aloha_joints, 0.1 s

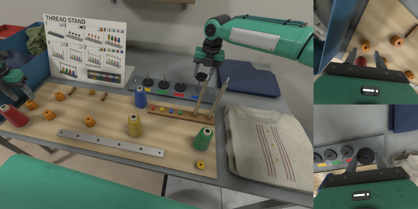R joints 100 14 -106 69 105 -80 51, 698 -31 110, -1 0 -100, 3 -100 0, 52. L joints 117 101 -113 101 -95 93 -156, 394 676 79, 0 0 -100, 39 -92 0, 54. Torso joints 548. Base. Head 15 50. Camera 129 40 537, 62 15 -77, 25 -97 1
[2.035, 1.765, -1.980, 1.770, -1.665, 1.632, -2.719, 0.49, 1.742, 0.246, -1.846, 1.208, 1.826, -1.402, 0.886, 0.48, 0.548, 0.000, 0.000, 0.000, 0.257, 0.868]

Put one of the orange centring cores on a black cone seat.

[2.010, 1.763, -2.002, 1.767, -1.669, 1.585, -2.717, 0.49, 1.740, 0.244, -1.847, 1.215, 1.823, -1.398, 0.895, 0.40, 0.548, 0.000, 0.000, 0.000, 0.255, 0.866]
